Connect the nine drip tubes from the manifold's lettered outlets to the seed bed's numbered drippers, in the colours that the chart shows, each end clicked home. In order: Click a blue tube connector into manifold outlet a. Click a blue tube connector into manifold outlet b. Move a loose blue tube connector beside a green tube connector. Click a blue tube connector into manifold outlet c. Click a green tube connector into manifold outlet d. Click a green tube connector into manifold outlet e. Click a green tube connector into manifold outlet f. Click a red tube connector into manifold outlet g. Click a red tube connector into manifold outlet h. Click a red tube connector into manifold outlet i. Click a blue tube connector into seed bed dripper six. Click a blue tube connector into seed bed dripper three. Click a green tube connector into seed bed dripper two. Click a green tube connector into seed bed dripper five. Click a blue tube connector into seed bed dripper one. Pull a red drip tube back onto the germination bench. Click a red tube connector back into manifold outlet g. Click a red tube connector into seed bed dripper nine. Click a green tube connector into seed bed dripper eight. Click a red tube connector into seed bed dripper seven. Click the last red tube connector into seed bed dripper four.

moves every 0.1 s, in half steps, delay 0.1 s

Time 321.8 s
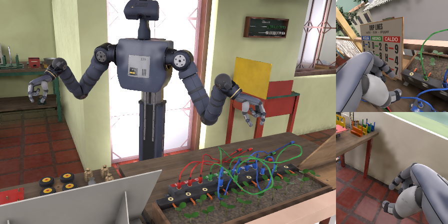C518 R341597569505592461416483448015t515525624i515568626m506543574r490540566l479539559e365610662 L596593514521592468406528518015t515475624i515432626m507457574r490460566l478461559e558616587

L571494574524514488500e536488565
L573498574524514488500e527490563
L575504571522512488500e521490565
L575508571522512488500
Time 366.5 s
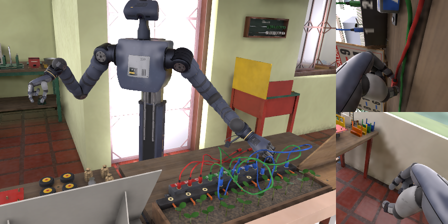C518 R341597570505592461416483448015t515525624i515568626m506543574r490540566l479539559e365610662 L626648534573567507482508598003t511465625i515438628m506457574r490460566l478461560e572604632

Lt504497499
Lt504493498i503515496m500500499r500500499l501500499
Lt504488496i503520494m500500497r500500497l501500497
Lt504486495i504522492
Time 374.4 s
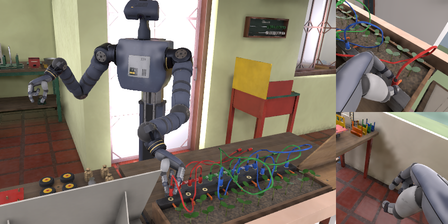C518 R341597569505592461416483448015t515525624i515568626m506543574r490540566l479539559e365610662 L507624434491571430401500512002t513465625i515441627m506455564r490457557l478459552e518600544

L500500500
hold
hold
hold
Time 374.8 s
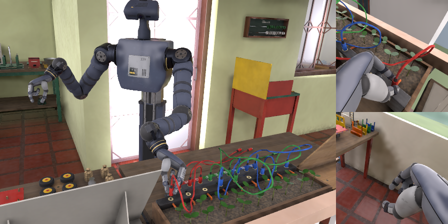C518 R341597569505592461416483448015t515525624i515568626m506543574r490540566l479539559e365610662 L507624434490570430401500515002t513465625i515441627m506455564r490457557l478459552e519600545

hold
hold
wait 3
L500504500506500500500
L500508500508500500500
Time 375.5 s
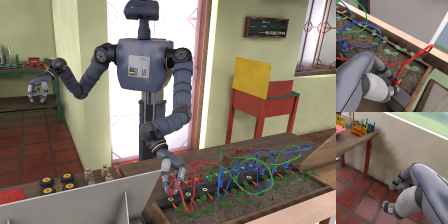C518 R341597569505592461416483448015t515525624i515568626m506543574r490540566l479539559e365610662 L507624434490571430401500515002t513465625i515441627m506455564r490457557l478459552e519600545

L500508500506500498500
L500510500
L500510500
L501512502499500498500t500487496i502513496
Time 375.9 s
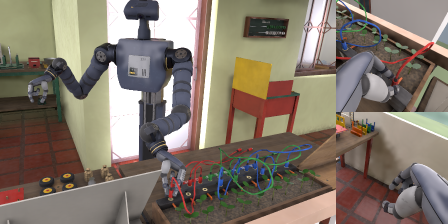C518 R341597569505592461416483448015t515525624i515568626m506543574r490540566l479539559e365610662 L507626434490573433401500515002t513465625i515442627m506455564r490457557l478459552e518599544

Lt500486496i502515496
L500508500t501484495i503517495m500500499r500500499
Lt501482494i503519493
Lt501480493i503520493l500499499
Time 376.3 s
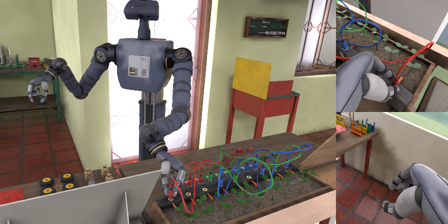C518 R341597570505592461416483448015t515525624i515568626m506543574r490540566l479539559e365610662 L507627434491573432401501515001t513465625i516442627m506455563r490457556l478459552e518600544

Li504521492
Lt502479493i504522492
L500508500t503472488i505528487l501500500
L502512499501500496500t505463482i503535481
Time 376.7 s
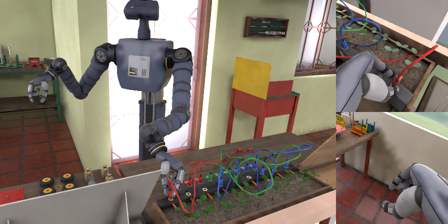C518 R341597570505592461416483448015t515525624i515568626m506543574r490540566l479539559e365610662 L506627434491573433401501515000t511464624i521444627m506455563r490457556l478458551e518600544

L502516501500500494500t509463482
L503524503500500492500t514465483
L504528501t518465484i505530484
L504524501503498495500t519468486i505527483
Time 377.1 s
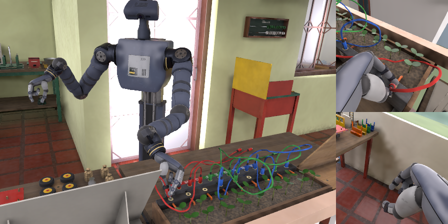C518 R341597570505592461416483448015t515525624i515568626m506543574r490540566l479539559e365610662 L506628435493572431401505515000t497458620i518455623m506455563r490457556l478458551e517600544

L508524500503498497500t520477491i504522486
Lt509489495i501507495
Lt509491496i501505497
Lt509490496
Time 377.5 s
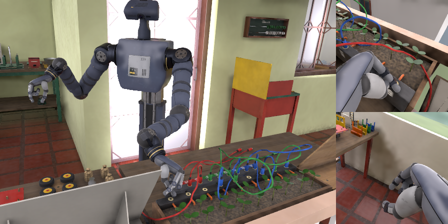C518 R341597570505592461416483448015t515525624i515568626m506543574r490540566l479539559e365610662 L506630435495573432401507514000t509442615i521470615m506454562r490457556l478458551e517600544

hold
Li502506495
L502502499
Lt506495498i500502499m500500498r499499498l499499499
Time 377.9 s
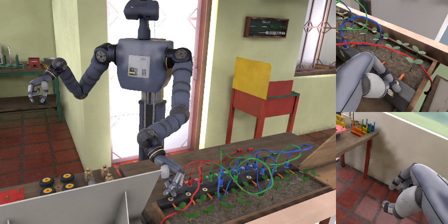C518 R341597570505592461416483448015t515525624i515568626m506543574r490540566l479539559e365610662 L506630435495573432401507514000t511442616i521471614m506453563r490457556l478458551e517600545

Lt505503502i499493505m500499498l499499498
Lt504511505i498486508r500499498
Lt503518507i499482509m500501498r500499499
Lm500503501r500501502l501501502
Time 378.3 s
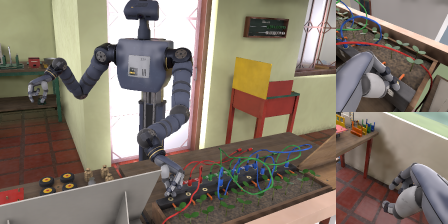C518 R341597570505592461416483448015t515525624i515568626m506543574r490540566l479539559e365610662 L507630435495573432401507514000t511443616i520464619m506452562r490456554l477457549e517600545

Li499487505m500503503r500502504l502502504
Lt503518508i500487504m500503513r500503512l502504510
Lt503516508i500487503
Lt502516508r500501507l500501506
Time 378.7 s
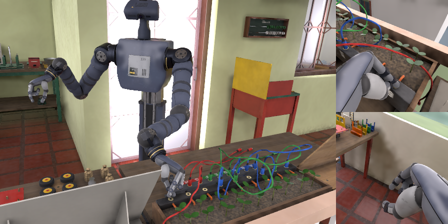C518 R341597570505592461416483448015t515525624i515568626m506543574r490540566l479539559e365610662 L507630435495573432401507514000t510447618i519459622m506457569r490459562l479461556e517600544

Lt502513508
Lt502516506i501487503
Lt502513504i502491502m500500498r500500498l500500499
Lr500500497l501500497
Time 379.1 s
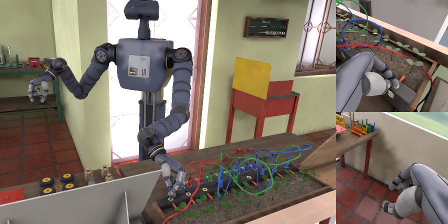C518 R341597570505592461416483448015t515525624i515568626m506543574r490540566l479539559e365610662 L507629435495573432401507514000t510446620i520456621m506455574r490460566l479461560e517600545

Lt501514504i502493503m500500497r500500497
Lm500500497r500500497l501500497
Lm500500497r500499498l500499498
Lt500503501i503504499r500499498
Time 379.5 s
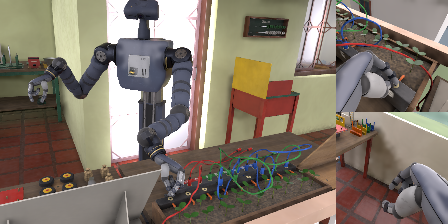C518 R341597570505592461416483448015t515525624i515568626m506543574r490540566l479539559e365610662 L507630435495573432401507514000t511447619i521454621m506455571r490460562l479461556e517600545

Lt501492495i504516492m500500497r500499498l500499499
Lt502486491i505519488m500500497r500500497l500499498
Lt502488492i507515490m500500497r500500497
Lt502495498i505507495m500500497l500499498
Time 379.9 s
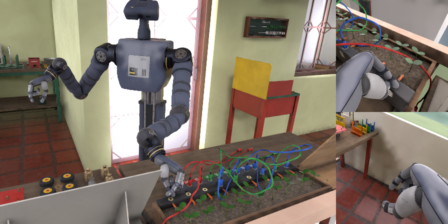C518 R341597570505592461416483448015t515525624i515568626m506543574r490540566l479539559e365610662 L506630434495573432401507515000t509446617i519462617m506455568r490459560l479459554e517600544

Lt501503503i506497502r500499497l500499498
Lt500511507i505489505m500500497l500499498
Lt499515507i504486505r500499497l500499498
Lt498515506i501489504r499499500l501500500
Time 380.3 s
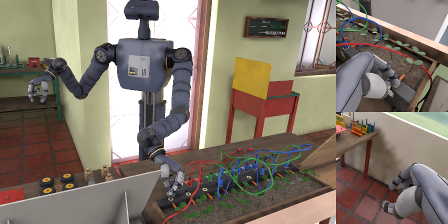C518 R341597570505592461416483448015t515525624i515568626m506543574r490540566l479539559e365610662 L507630435495573432401507514000t511447619i524455620m506455565r490458556l478458551e517600545

Lt498508503i500499500m500501501r500500502l501501502
Lt500496497i499516492m500501502r500500503
Lt501485490i505523486m500501501r500500501
Li508521487m500500499r500499499l500500499
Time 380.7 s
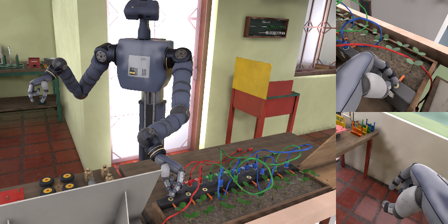C518 R341597570505592461416483448015t515525624i515568626m506543574r490540566l479539559e365610662 L507629435495573432401507515000t509449619i518453620m506456565r490458558l479459553e517600545

Lt503493496i507513493m501500497r500499497l500500498
Lt501503502i506495503m501499497
Lt500511506i504487506r499499498l500499498
Lt500515507i504485507m500499498r499499498
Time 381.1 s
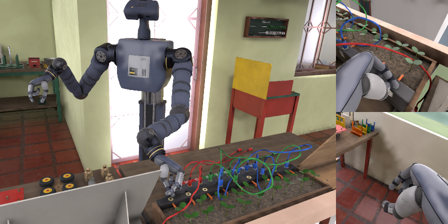C518 R341597570505592461416483448015t515525624i515568626m506543574r490540566l479539559e365610662 L506630435495573432401507515000t510447617i520460617m507455563r490457556l478459551e517600544

Lt499510505i502493504m500501502r500500501l500500501
Lt499496498i501507496m500501503r500501503l501501503
Lt501485491i505522487l501501502
Lt501485490i503518489m499500500r500500501
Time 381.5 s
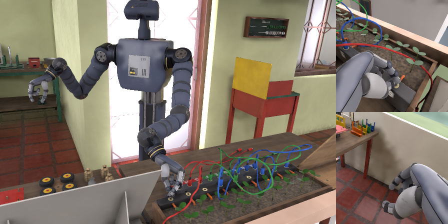C518 R341597570505592461416483448015t515525624i515568626m506543574r490540566l479539559e365610662 L507630435495573432401507515000t512448619i524455619m507455564r490457557l478459552e517600545

Lt501489493i506512493m500500499r500500499l500500499
Lt502496499i506506496m500499498r500499498l500499498
Lt501502504i505496502m500499497r500499498
Lt501510507i505490505r500499498l500499498
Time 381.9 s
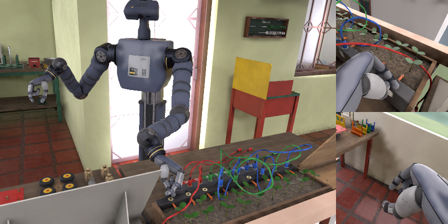C518 R341597570505592461416483448015t515525624i515568626m506543574r490540566l479539559e365610662 L506630435495573432401507515000t509445617i520463615m506454563r490457556l478458551e517600544

Lt500516508i504485506m500500498r500499498l500499498
Li501488505m500502501r499500500l500500501
Lt496514505i500495501m500500502r500501502
L498504499t497517505i500493502m500502506r500502504l501502503
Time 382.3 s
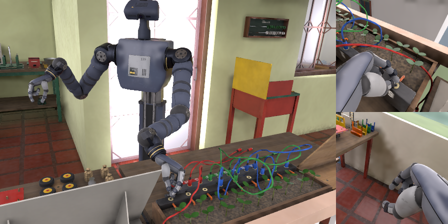C518 R341597570505592461416483448015t515525624i515568626m506543574r490540566l479539559e365610662 L507629435495573432401507514000t512448621i523450621m506454562r490457555l478458550e517600545

L496498499t497524505i500486503m500502508r500502507l501501504
L498490499t497528504i498479502l501502507
L499478502t498523501i497485501m500500506l501502506e510496497
L501460510t501515499i497493501m500500505r500500502e516500500
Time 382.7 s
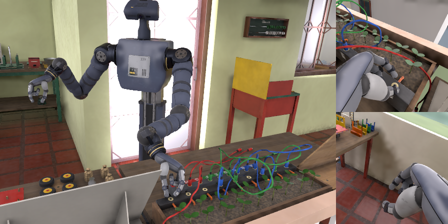C518 R341597569505592461416483448015t515525624i515568626m506543574r490540566l479539559e365610662 L507628435495574432401506514012t510471626i522433623m506456570r490459562l479460556e517600544

L501444520t503504499i497499501r500500502l500500502e518506504
L503438528t502498500i497501501r500500502l500500501e519508508
L503442526r500500502e516504504
L500468515t501497500i498501501
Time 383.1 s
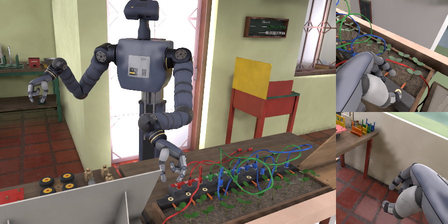C518 R341597570505592461416483448015t515525624i515568626m506543574r490540566l479539559e365610662 L507615440495573432401506515020t512478625i518430624m506456574r490459565l479461559e521601545

Lt501498499i498501500r500501501
Lt501498499
Lt501499499i499501500
L502494499501500498500t501504500i499496501
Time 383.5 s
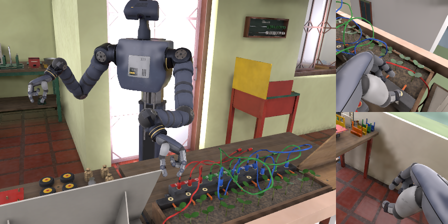C518 R341597569505592461416483448015t515525624i515568626m506543574r490540566l479539559e365610662 L507613441495573432401506515016t513475625i516431625m506456574r490460566l479461559e522601545

L502482501506500492500
L509470504513502486500t501503500i499498500
L526462512518502481500t501501500
L547460521521502476500
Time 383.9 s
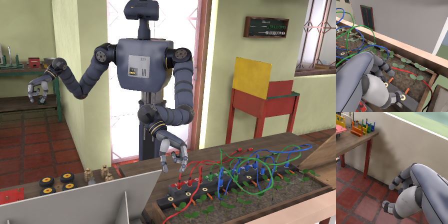C518 R341597569505592461416483448015t515525624i515568626m506543574r490540566l479539559e365610662 L509609441500578437402513516022t514479624i515428625m506456574r490460566l479461559e522599544

L564472531522502475500
L571484535522502475500
L564498531522502475500
L549508522522502475500
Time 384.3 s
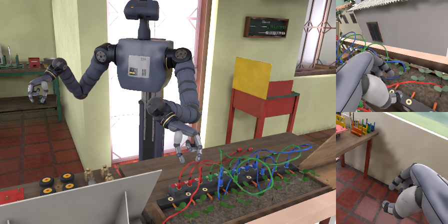C518 R341597569505592461416483448015t515525624i515568626m506543574r490540566l479539559e365610662 L523604449515586451406528521022t515479624i515428625m506456574r490460566l479461559e530597543

L533512514517502479500
L519512508512500484500
L507508504506500492500
hold
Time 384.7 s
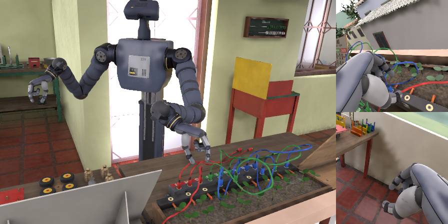C518 R341597569505592461416483448015t515525624i515568626m506543574r490540566l479539559e365610662 L530606452526588461411538526022t515479624i515428625m506456574r490460566l479461559e535597544

L500500500
hold
hold
L497522505
L494544510e503514512
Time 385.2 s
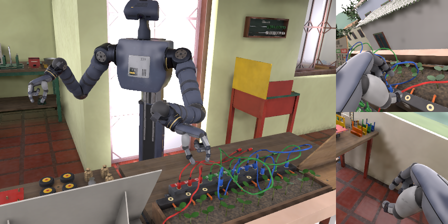C518 R341597569505592461416483448015t515525624i515568626m506543574r490540566l479539559e365610662 L530606452527588461411538526022t515479624i515428625m506456574r490460566l479461559e535597544

L500550500
L509540487
L509534487
L508526490
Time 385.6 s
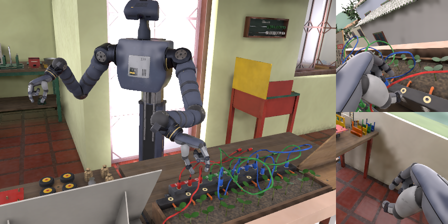C518 R341597569505592461416483448015t515525624i515568626m506543574r490540566l479539559e365610662 L530616451527588461411538526022t515479624i515428625m506456574r490460566l479461559e535599546

L505514495
hold
L500500500
Lt500495500i500503500
Lt500494500i500504500
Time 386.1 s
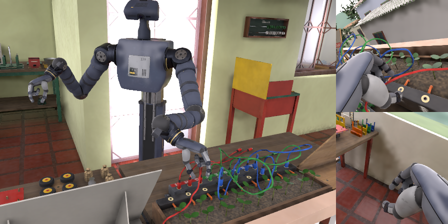C518 R341597569505592461416483448015t515525624i515568626m506543574r490540566l479539559e365610662 L531619450527588461411538526021t515479624i515428625m506456574r490460566l479461559e534600546

Li500504500
Lt500495500i500504500
Lt500495500i500504500
Li500504500
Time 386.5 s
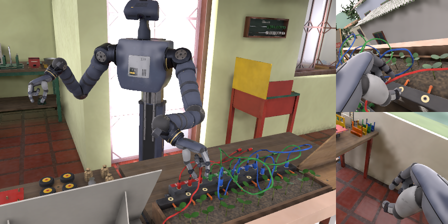C518 R341597569505592461416483448015t515525624i515568626m506543574r490540566l479539559e365610662 L531619450526588461411538526012t515472625i515433625m506456574r490460566l479461559e534600546

Lt500496500i500504500
Lt500496500i500504500
Lt500495500i500504500
Lt500495500i500505500
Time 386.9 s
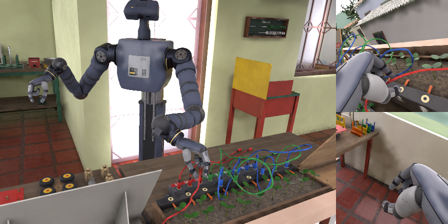C518 R341597569505592461416483448015t515525624i515568626m506543574r490540566l479539559e365610662 L531619450526588461411538526005t515466625i515438625m506456574r490460566l479461559e534600546

Lt500495500i500505500
Lt500495500i501505500
Lt500495500i501505500
Lt500495500i501505500
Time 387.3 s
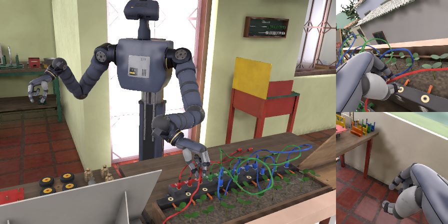C518 R341597569505592461416483448015t515525624i515568626m506543574r490540566l479539559e365610662 L531619450526588461411538526000t515460625i516443626m506456574r490460566l479461559e534600546

Lt500497500i500505500
Lt500496499i500504499
Lt500490497i501509497m500500498r500500498l500500498
Lt500491497i501507497m500500497r500500497l501500497
Lt501488496i502511496m500500497r500500497
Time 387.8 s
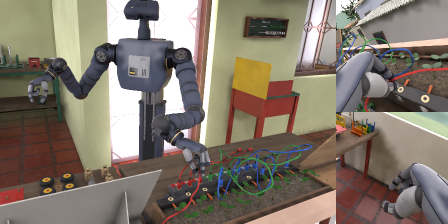C518 R341597569505592461416483448015t515525624i515568626m506543574r490540566l479539559e365610662 L531619450526588461411538526000t515458625i516447626m506456574r490460565l479461559e534600546

Lt501487495i502512495m500500497r500500497l501499497
L497492503500502500500m500500497r500500497
L493484506498506499500m500500497l500500498
L490474509495510497500t502488496m500500497r500499497l500500498
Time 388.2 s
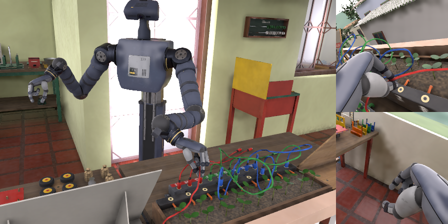C518 R341597569505592461416483448015t515525624i515568626m506543574r490540566l479539559e365610662 L531619450526588461411538527000t514456624i516447626m506456569r490460561l479460555e535600546

L488466509495514497500m500500497l500500498
L485454514495518497500m500500497r500499497l500499498
L482444517493522498500m500500497l500499498
L480432518493526498500r500499498e539492508
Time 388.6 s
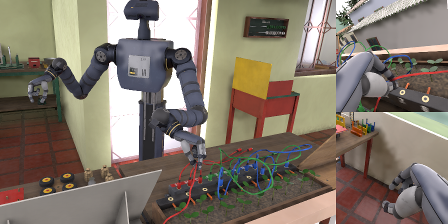C518 R341597569505592461416483448015t515525624i515568626m506543574r490540566l479539559e365610662 L528611452524586455416541534000t514457625i516447625m506456566r490459558l479460553e539601548

L480426518493528498500m500499498l500499499e540486504
L481418515494528500500r500499499e535484501
L482410511494526500500t505483495r500499499e530478494
L487422512499524498500
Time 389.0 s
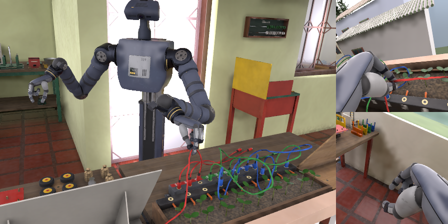C518 R342597569505592461416483448015t515525624i515568626m506543574r490540566l479539559e365610662 L524597456515584447424544549000t512458625i517450624m506455563r490458556l478459551e547599550

L494426508502524499500
L498426507504524499500
L497424505504524499500
L495424505506524498500
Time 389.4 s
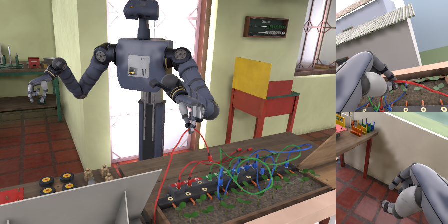C518 R341597569505592461416483448015t515525624i515568626m506543574r490540566l479539559e365610662 L522580458506584446435544562000t512458625i517449625m506455563r490458556l478458551e552593547

L494430508505524497500e516462483
L497456505
L502486501500504500500
hold
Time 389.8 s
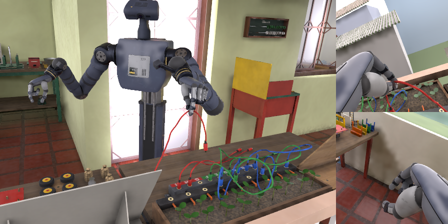C518 R341597570505592461416483448015t515525624i515568626m506543574r490540566l479539559e365610662 L520566459500586448446544572000t512458625i517449625m506455563r490458556l478458551e555586544

L500500500
hold
hold
hold
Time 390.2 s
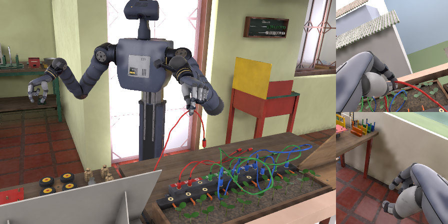C518 R341597569505592461416483448015t515525624i515568626m506543574r490540566l479539559e365610662 L521566459499586448446543572000t512458625i517449625m506455563r490458556l478458551e555586544

hold
hold
hold
hold
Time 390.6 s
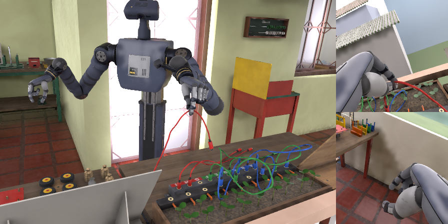C518 R341597569505592461416483448015t515525624i515568626m506543574r490540566l479539559e365610662 L521566459499586448446543572000t512458625i517449625m506455563r490458556l478458551e555587544

hold
hold
hold
hold
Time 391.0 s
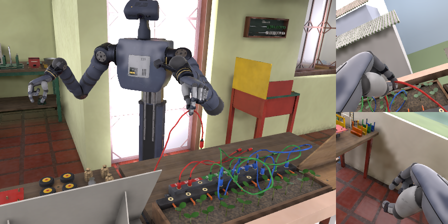C518 R341597569505592461416483448015t515525624i515568626m506543574r490540566l479539559e365610662 L521566459499586448446543572000t512458625i517449625m506455563r490458556l478458551e555587544

hold
hold
hold
hold
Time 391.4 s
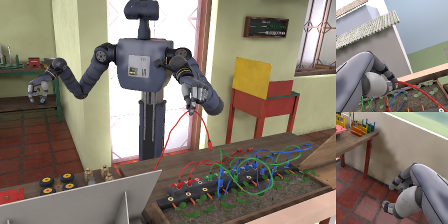C518 R341597569505592461416483448015t515525624i515568626m506543574r490540566l479539559e365610662 L521566459499586448446543572000t512458625i517449625m506455563r490458556l478458551e555587544

hold
hold
hold
hold
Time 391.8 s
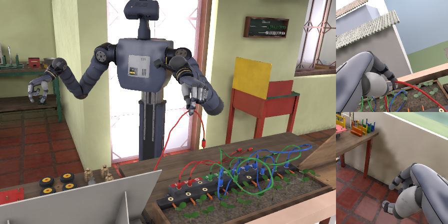C518 R341597569505592461416483448015t515525624i515568626m506543574r490540566l479539559e365610662 L521566459499586448446543572000t512458625i517449625m506455563r490458556l478458551e555587544

hold
hold
hold
hold
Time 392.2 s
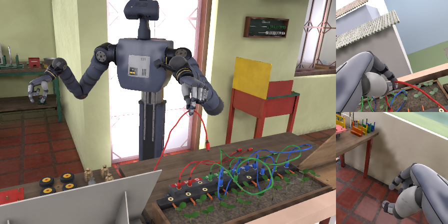C518 R341597569505592461416483448015t515525624i515568626m506543574r490540566l479539559e365610662 L521566459499586448446543572000t512458625i517449625m506455563r490458556l478458551e555587544

hold
hold
hold
hold
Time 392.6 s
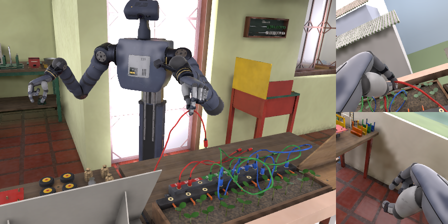C518 R341597569505592461416483448015t515525624i515568626m506543574r490540566l479539559e365610662 L521566459499586448446543572000t512458625i517449625m506455563r490458556l478458551e555587544

hold
hold
hold
hold
